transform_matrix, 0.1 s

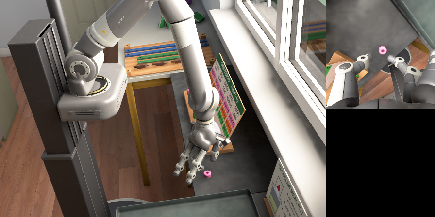R 469 -109 64, -1 0 -100, -67 -75 0, 40, tips 0 -33 176, 30 124 157, 0 31 178, -30 125 157. Camera 531 -1227 1083, -14 81 -56, 99 10 -11
matrix: 0.746 -0.666 -0.009 0.469 -0.666 -0.746 0.002 -0.109 -0.008 0.005 -1.000 0.064; gripper: 0.040; thumb: 0.000 -0.033 0.176; index: 0.030 0.124 0.157; middle: 0.000 0.031 0.178; ring: -0.030 0.125 0.157

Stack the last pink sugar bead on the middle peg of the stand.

matrix: 0.743 -0.670 -0.003 0.467 -0.670 -0.743 0.001 -0.118 -0.003 0.002 -1.000 0.055; index: 0.030 0.125 0.156; middle: 0.000 0.030 0.178; ring: -0.030 0.124 0.157
